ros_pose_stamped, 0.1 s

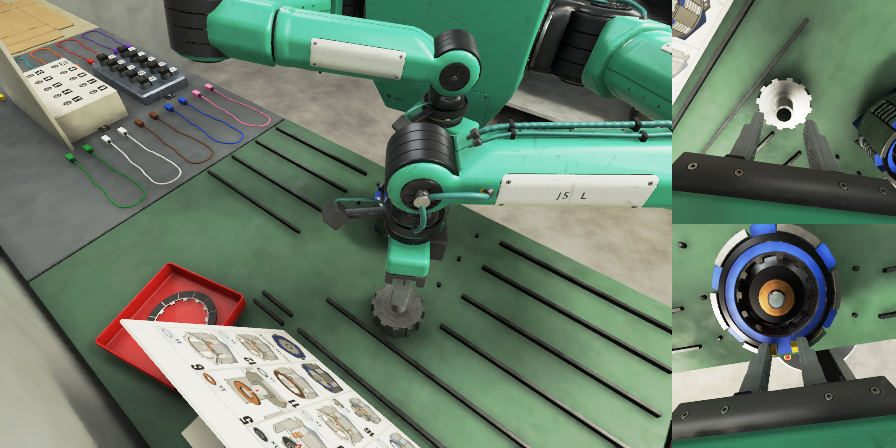R 343 81 950, 0 -1 -100, -17 -99 1, 30. L 580 130 952, 1 0 -100, -94 -35 -1, 46. Base. Camera 877 215 1418, -56 -36 -75, -51 86 -3
right_pose: {position: {x: 0.3432, y: 0.0812, z: 0.9505}, orientation: {x: 0.996, y: -0.085, z: 0.000, w: 0.003}}
right_gripper: {position: 0.0298}
left_pose: {position: {x: 0.5801, y: 0.1299, z: 0.9525}, orientation: {x: -0.821, y: 0.570, z: -0.002, w: 0.004}}
left_gripper: {position: 0.0461}
base: {forward: 0.0000, left: 0.0000, turn_left: 0.000}

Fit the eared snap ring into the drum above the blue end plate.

right_pose: {position: {x: 0.3433, y: 0.0810, z: 0.9497}, orientation: {x: 0.996, y: -0.085, z: -0.001, w: 0.003}}
right_gripper: {position: 0.0418}
left_pose: {position: {x: 0.5802, y: 0.1300, z: 0.9524}, orientation: {x: -0.821, y: 0.570, z: -0.002, w: 0.004}}
base: {forward: 0.0001, left: 0.0000, turn_left: 0.000}
